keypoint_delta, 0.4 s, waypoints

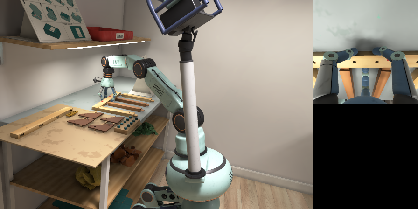R -281 518 1610, 0 100 0, 68 0 73, 47, tips 0 -31 145, 25 13 145, -31 17 146. Base. Camera 534, 4 31 95, 99 -12 0

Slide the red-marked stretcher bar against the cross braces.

R510500501507500513491500488t500505498i493504499m512492496
